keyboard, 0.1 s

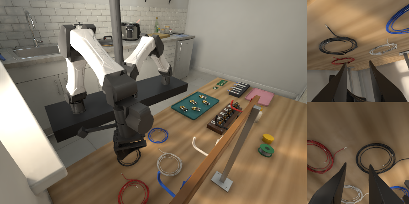R -99 432 355, 12 99 1, -17 1 99, 40. L -67 438 474, 36 66 -66, 92 -11 39, 40. Camera 1308, 2 52 85, 100 -4 0

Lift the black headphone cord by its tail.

R> d2 f3 s3 q1 L> f3 s2
